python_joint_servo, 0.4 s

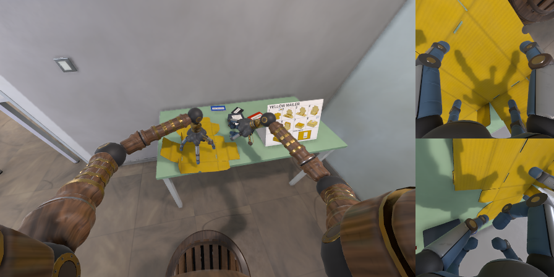R joints 60 49 -79 92 72 -62 -35, 791 -219 96, 39 56 -73, 41 60 68, 14, tips 0 0 178, 34 0 132, 0 34 132, -34 0 132. L joints 25 62 -85 89 61 -94 62, 688 27 64, 0 1 -100, -100 -1 0, 195, tips 0 110 179, 109 0 179, 0 -110 179, -110 0 179. Torso joints 374. Base. Camera 116 -6 816, 66 -4 -75, -6 -100 0
right.servo_j([1.044, 0.863, -1.385, 1.600, 1.263, -1.087, -0.617])
right.gripper.move(0.014)
right.move_thumb(0.000, 0.000, 0.178)
right.move_index(0.034, 0.000, 0.132)
right.move_middle(0.000, 0.034, 0.132)
right.move_ring(-0.034, 0.000, 0.132)
left.servo_j([0.441, 1.077, -1.489, 1.555, 1.067, -1.642, 1.086])
left.gripper.move(0.195)
left.move_thumb(0.000, 0.110, 0.179)
left.move_index(0.109, 0.000, 0.179)
left.move_middle(0.000, -0.110, 0.179)
left.move_ring(-0.110, 0.000, 0.179)
torso.move(0.374)
base.move(0.000, 0.000, 0.000)

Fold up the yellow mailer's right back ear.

right.servo_j([1.044, 0.864, -1.384, 1.602, 1.264, -1.088, -0.615])
right.move_ring(-0.035, 0.000, 0.132)
left.servo_j([0.430, 1.046, -1.519, 1.490, 1.034, -1.579, 1.056])
left.move_thumb(0.000, 0.110, 0.178)
left.move_index(0.110, 0.000, 0.179)
left.move_middle(0.000, -0.110, 0.178)
torso.move(0.373)
